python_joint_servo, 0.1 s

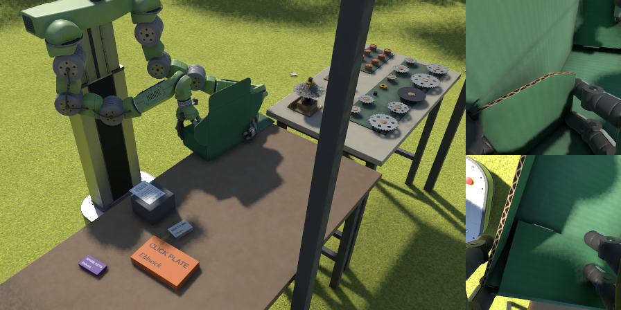R joints -48 -13 69 62 49 -141 83, 395 110 843, 18 4 -98, 94 29 18, 88, tips 18 -56 151, 18 48 151, -18 50 150, -18 -42 151. L joints 40 10 46 26 117 -136 29, 527 281 813, 30 -89 -35, -95 -28 -12, 36, tips 19 32 147, 18 -21 147, -18 -23 146, -18 31 147. Torso joints 620. Base. Camera 1529 -983 2002, -50 60 -63, 77 64 1
right.servo_j([-0.833, -0.234, 1.206, 1.086, 0.848, -2.469, 1.455])
right.gripper.move(0.088)
right.move_thumb(0.018, -0.056, 0.151)
right.move_index(0.018, 0.048, 0.151)
right.move_middle(-0.018, 0.050, 0.150)
right.move_ring(-0.018, -0.042, 0.151)
left.servo_j([0.691, 0.167, 0.807, 0.462, 2.036, -2.365, 0.501])
left.gripper.move(0.036)
left.move_thumb(0.019, 0.032, 0.147)
left.move_index(0.018, -0.021, 0.147)
left.move_middle(-0.018, -0.023, 0.146)
left.move_ring(-0.018, 0.031, 0.147)
torso.move(0.620)
base.move(0.000, 0.000, 0.000)

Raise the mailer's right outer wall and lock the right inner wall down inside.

right.servo_j([-0.833, -0.227, 1.176, 1.107, 0.836, -2.484, 1.321])
right.gripper.move(0.074)
right.move_thumb(0.018, -0.048, 0.149)
right.move_index(0.018, 0.043, 0.150)
right.move_middle(-0.018, 0.039, 0.150)
right.move_ring(-0.018, -0.040, 0.150)
left.servo_j([0.691, 0.177, 0.766, 0.483, 1.991, -2.345, 0.424])
left.gripper.move(0.021)
left.move_thumb(0.019, 0.020, 0.144)
left.move_index(0.018, -0.012, 0.145)
left.move_middle(-0.018, -0.020, 0.145)
left.move_ring(-0.018, 0.011, 0.142)
torso.move(0.619)
